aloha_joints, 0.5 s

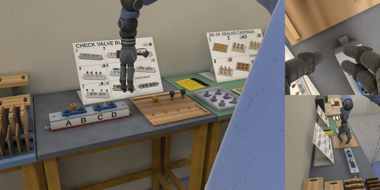R joints 124 27 -126 112 -62 20 42, 719 -118 120, 1 0 -100, -62 79 -1, 30, tips 0 -27 176, 15 26 178, -15 26 178. Torso joints 638. Camera -52 579 520, 65 -65 -39, -71 -70 0
[2.160, 0.465, -2.197, 1.947, -1.077, 0.350, 0.740, 0.20, 0.000, -0.027, 0.176, 0.015, 0.026, 0.178, -0.015, 0.026, 0.178, 0.638]

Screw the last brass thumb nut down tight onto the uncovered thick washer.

[2.155, 0.644, -2.192, 2.024, -1.160, 0.294, -0.042, 0.20, 0.000, -0.027, 0.176, 0.015, 0.025, 0.178, -0.015, 0.026, 0.178, 0.638]
